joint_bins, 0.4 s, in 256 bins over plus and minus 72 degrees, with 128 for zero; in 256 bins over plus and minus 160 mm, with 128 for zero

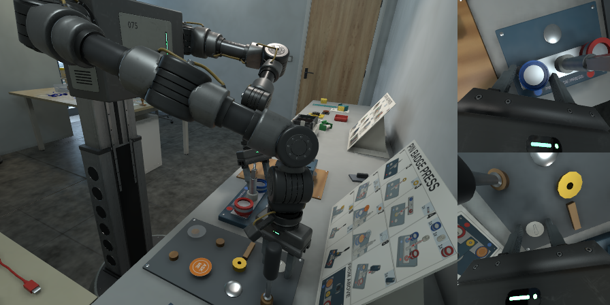R joints 75 3 -113 27 -65 13 45, 652 -208 12, 0 0 -100, -97 26 0, 46. L joints 82 15 -120 103 -44 -34 -40, 508 65 45, 36 -21 -91, -50 -87 0, 69. Torso joints 813. Base. Camera 724 -625 451, -40 83 -38, 89 45 3

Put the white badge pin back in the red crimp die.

128 127 127 127 128 129 128 100 128 128 128 128 128 128 128 159 128 128 128 128
